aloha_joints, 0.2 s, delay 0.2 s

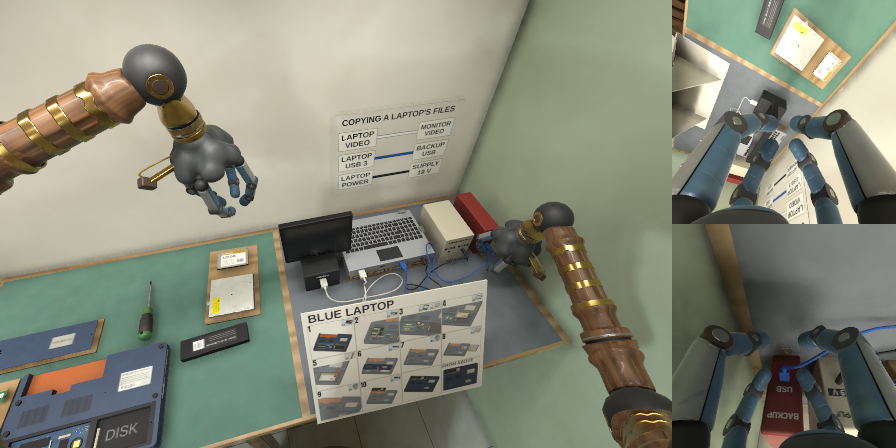R joints 70 40 -68 89 38 -84 -58, 727 -512 57, 33 2 -94, 47 86 18, 60, tips 0 -40 179, 39 0 179, 0 40 179, -40 0 179. L joints 57 84 -75 119 90 -96 -29, 619 229 397, 12 -12 -99, 1 99 -12, 30, tips 0 25 179, 24 0 179, 0 -25 179, -24 0 179. Torso joints 439. Base. Camera 117 0 863, 68 0 -73, 0 -100 0
[0.998, 1.471, -1.308, 2.082, 1.565, -1.680, -0.508, 0.15, 0.000, 0.025, 0.179, 0.024, 0.000, 0.179, 0.000, -0.025, 0.179, -0.024, 0.000, 0.179, 1.219, 0.701, -1.188, 1.551, 0.671, -1.461, -1.005, 0.31, 0.000, -0.040, 0.179, 0.039, 0.000, 0.179, 0.000, 0.040, 0.179, -0.040, 0.000, 0.179, 0.439, 0.000, 0.000, 0.000]

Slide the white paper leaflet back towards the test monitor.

[0.842, 1.469, -1.334, 2.056, 1.672, -1.726, -0.502, 0.21, 0.000, 0.031, 0.179, 0.031, 0.000, 0.179, 0.000, -0.031, 0.179, -0.031, 0.000, 0.179, 1.229, 0.733, -1.158, 1.637, 0.702, -1.555, -0.975, 0.31, 0.000, -0.039, 0.179, 0.039, 0.000, 0.179, 0.000, 0.041, 0.179, -0.039, 0.000, 0.179, 0.436, 0.000, 0.000, 0.000]
